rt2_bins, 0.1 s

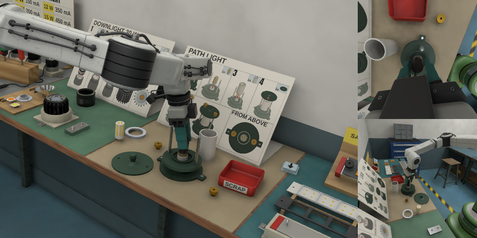R 731 -371 950, 5 -22 -97, -98 -22 0, 40. Camera -275 -771 1552, 83 35 -44, 43 -90 10

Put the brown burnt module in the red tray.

0 128 128 127 128 128 128 147
